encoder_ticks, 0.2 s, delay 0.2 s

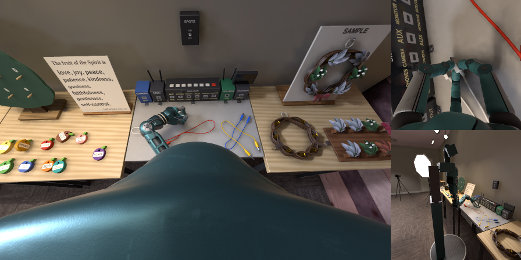R joints -39 9 95 -80 -83 -105, 505 83 22, 50 -44 -74, -56 49 -67, 10, tips 0 -12 151, 12 7 153, -12 7 152. Torso joints 614. Base. Head 1 64. Camera 91 1 687, 44 1 -90, 2 -100 0
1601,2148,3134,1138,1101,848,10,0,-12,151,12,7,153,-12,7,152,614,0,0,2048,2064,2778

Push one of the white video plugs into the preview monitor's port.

1600,2160,3201,1148,1086,770,0,0,-3,147,-6,-3,142,5,-2,142,613,0,0,2048,2064,2778
